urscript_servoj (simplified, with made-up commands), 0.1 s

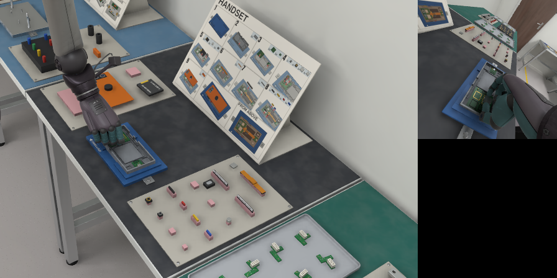R joints -30 76 -3 100 115 -37 5, 439 53 17, 15 0 -99, 1 -100 0, 8, tips 17 29 106, 18 60 108, 6 43 70, -10 41 63, -22 40 57. Torso joints 865. Base. Camera -64 -952 979, 48 59 -64, 81 -58 7
servoj([-0.5181, 1.3178, -0.0578, 1.7368, 2.0002, -0.6426, 0.0822])
rq_move(234)
set_thumb([0.017, 0.029, 0.106])
set_index([0.018, 0.060, 0.108])
set_middle([0.006, 0.043, 0.070])
set_ring([-0.010, 0.041, 0.063])
set_little([-0.022, 0.040, 0.057])
set_torso([0.865])
set_base([0.000, 0.000, 0.0000])

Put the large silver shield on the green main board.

rq_move(233)
set_thumb([0.017, 0.028, 0.106])
set_index([0.018, 0.061, 0.108])
set_little([-0.021, 0.040, 0.057])
